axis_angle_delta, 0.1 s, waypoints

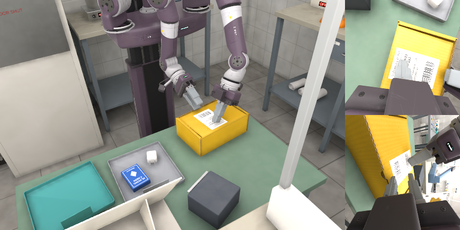R 422 -34 940, 88 9 -47, 47 4 88, 27. L 526 -13 927, 11 -46 -88, -98 -20 -2, 0. Base. Camera 1187 -496 1579, -72 33 -61, 46 88 -7

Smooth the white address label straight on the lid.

right position: 0.3 -6.0 2.4; rotation: 0.18 -0.32 0.93 0.6; gripper: 3.9
left position: -1.6 -0.3 0.8; rotation: 0.04 -0.85 0.52 0.3
base: 0.0 0.0 0.0
